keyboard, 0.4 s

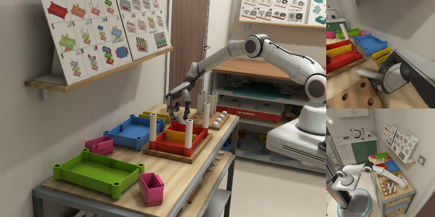R 104 628 1786, 12 82 -56, -97 -2 -25, 20, tips 21 38 176, 22 97 178, 9 62 106, -14 57 94, -30 55 85. Base. Camera 667, 1 31 95, 100 -3 0

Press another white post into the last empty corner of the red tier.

> f6
